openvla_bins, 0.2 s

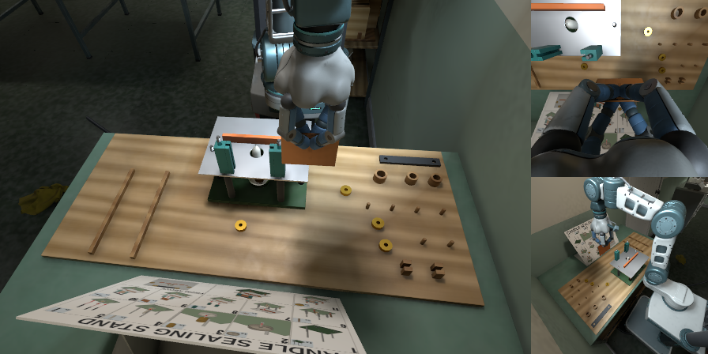R 73 -66 513, 6 62 78, 61 60 -52, 3, tips 0 -10 156, 10 0 156, 0 12 156, -12 0 156. Base. Camera 1500, -6 -62 -78

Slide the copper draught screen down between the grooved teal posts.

98 105 124 128 128 128 0 128 128 128 128 128 128 128 128 128 129 128 128 128 128 128
